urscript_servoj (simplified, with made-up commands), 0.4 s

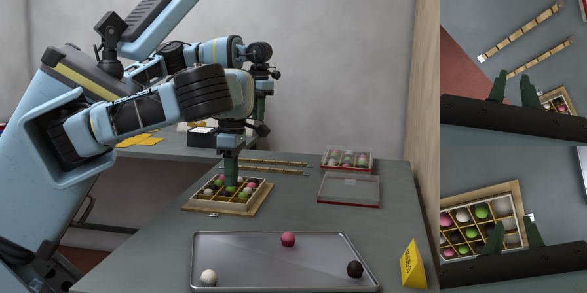R joints 147 39 -107 119 -73 80 100, 431 -147 88, 0 1 -100, -41 -91 0, 35. L joints 151 40 -113 76 -67 93 53, 590 305 172, 0 0 -100, 35 -94 0, 25. Torso joints 346. Base. Camera 221 -1430 458, 14 97 -22, 99 -14 1
right: servoj([2.5588, 0.6722, -1.8634, 2.0750, -1.2686, 1.3981, 1.7448])
right: rq_move(174)
left: servoj([2.6408, 0.6964, -1.9741, 1.3294, -1.1747, 1.6215, 0.9221])
left: rq_move(196)
set_torso([0.346])
set_base([0.000, 0.000, 0.0000])

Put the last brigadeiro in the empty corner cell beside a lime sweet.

right: servoj([2.5801, 0.8720, -1.9118, 1.9634, -1.2905, 1.4811, 1.4466])
left: servoj([2.6419, 0.6960, -1.9738, 1.3284, -1.1745, 1.6229, 0.9218])
